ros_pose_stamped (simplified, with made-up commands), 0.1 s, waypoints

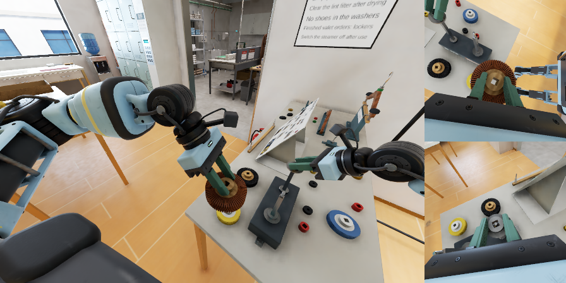R 612 -87 986, 38 65 -66, 87 -50 1, 31. L 398 89 1050, -1 -57 -82, -100 1 0, 35. Base. Camera 194 35 1324, 73 32 -60, 40 -92 0
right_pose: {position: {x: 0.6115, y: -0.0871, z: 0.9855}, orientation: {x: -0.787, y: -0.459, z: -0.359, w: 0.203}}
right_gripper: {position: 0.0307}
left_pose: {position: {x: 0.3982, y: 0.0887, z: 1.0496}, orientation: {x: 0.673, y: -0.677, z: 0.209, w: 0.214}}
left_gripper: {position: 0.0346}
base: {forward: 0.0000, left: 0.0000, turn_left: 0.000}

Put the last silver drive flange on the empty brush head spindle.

right_pose: {position: {x: 0.6120, y: -0.0881, z: 0.9484}, orientation: {x: -0.792, y: -0.454, z: -0.357, w: 0.197}}
right_gripper: {position: 0.0187}
left_pose: {position: {x: 0.3985, y: 0.0892, z: 1.0495}, orientation: {x: 0.674, y: -0.676, z: 0.209, w: 0.213}}
left_gripper: {position: 0.0233}
base: {forward: -0.0001, left: 0.0001, turn_left: 0.000}
